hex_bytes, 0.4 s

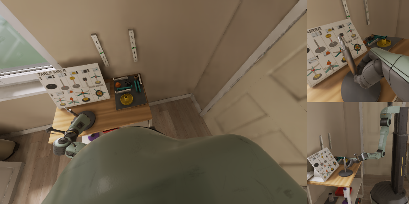R -533 720 301, -60 65 47, 62 1 78, 3, tips 16 42 147, 21 74 150, 8 54 75, -14 51 68. Base. Camera 797, 0 86 52, 100 0 0

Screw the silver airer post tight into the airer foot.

7FE80F8108187DF7D4F707986E48677CC94E880800800800800800800800800800
